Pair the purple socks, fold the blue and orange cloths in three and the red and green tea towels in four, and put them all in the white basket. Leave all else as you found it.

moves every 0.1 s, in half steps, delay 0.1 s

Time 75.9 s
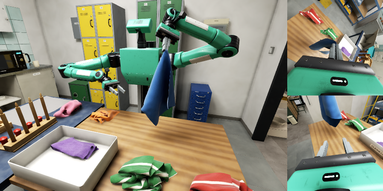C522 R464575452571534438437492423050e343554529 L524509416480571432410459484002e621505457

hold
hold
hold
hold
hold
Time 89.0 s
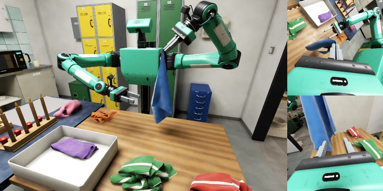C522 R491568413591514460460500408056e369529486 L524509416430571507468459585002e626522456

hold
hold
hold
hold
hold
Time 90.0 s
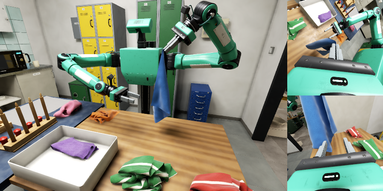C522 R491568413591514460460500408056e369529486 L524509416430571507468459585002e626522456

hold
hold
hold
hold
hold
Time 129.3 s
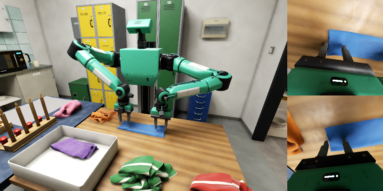C522 R469620439499600499595500470047e401511471 L524621421500600500405500531047e613552445

R510514500 L494514505
R504516501 L498514503
R502514501 L499512502
R499510502 L499508502
R499506502 L498506503
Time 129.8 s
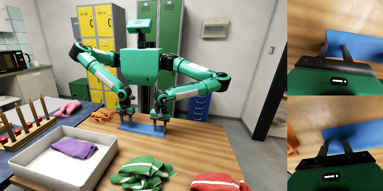C522 R471624438499600500595500470047e403514469 L523624421500600500405500531047e612553445

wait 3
R498502503 L499502502
hold
L499502502
R499502502
hold
hold
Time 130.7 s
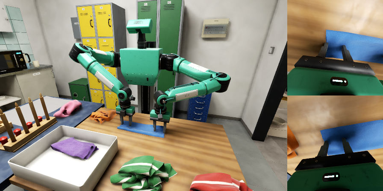C522 R471625438499600499595500470047e403514469 L523625421500600500405500531047e612554445

R504502501501500498490 L492502504500500500490
R510502500501500498490 L488504506500500500490
R508502498498500499490 L489504505500500500490
R504502501498500499497 L495504504500500500497
hold
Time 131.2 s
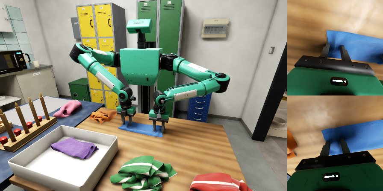C522 R472625438499600499595500470034e404515469 L521625422500600500405500531037e611554444

hold
hold
L501504503500500500497
L501504503500500500496
hold
L498504503500500500503
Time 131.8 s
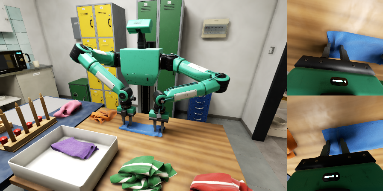C522 R472625438500600499595500470034e404515469 L521625422500600500405500530031e611554444

R499502502500500500490 L498504503500500500490
R506502499500500500490 L494504505
R511502498500500500493 L489504505
L491504506
hold
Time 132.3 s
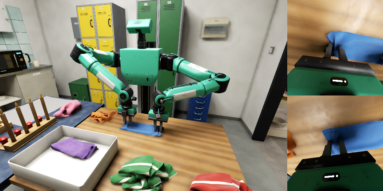C522 R473625437499600500595501470022e405515468 L520625422500600500405500530021e610555443

hold
hold
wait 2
R507502500499500497490 L491504506502500501490
R514504497499500497490 L484504509502500501490
R511504498500500500491 L487504505500500500492
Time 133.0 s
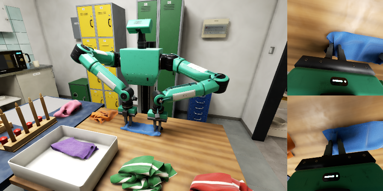C522 R475625437500600500595500470013e405515468 L519625422500600500405500530012e609555443

R504504501500500500494 L493504503500500500494
R502502501500500500494
R499504502498500499495
R499504502
hold
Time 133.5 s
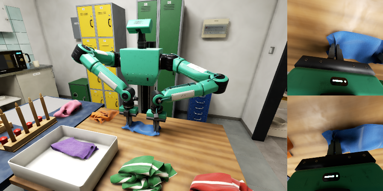C522 R476625437500600499595500470003e407516467 L518625423500600500405500530004e608555442

hold
R496502502 L501500503
R496498502 L501496503
R496490502 L501490503
R495484504 L502484501
R497480505e498488503 L502480501
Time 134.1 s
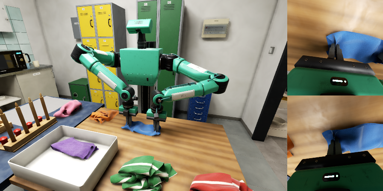C522 R475623436500600499595500470003e406515468 L518624423500600500405500530004e608555442

R497478505e497484505 L502478501
R496476502 L502476501
R496478502 L502476501
R496480502 L502480501
R495484504 L502484501
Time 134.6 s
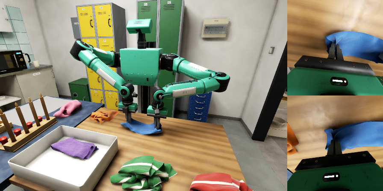C522 R475618437500600499595500470003e405511469 L519618422500600500405500530004e609553443

R496488502 L502488501
R498492503 L501490503
R498494503
L499496502
hold
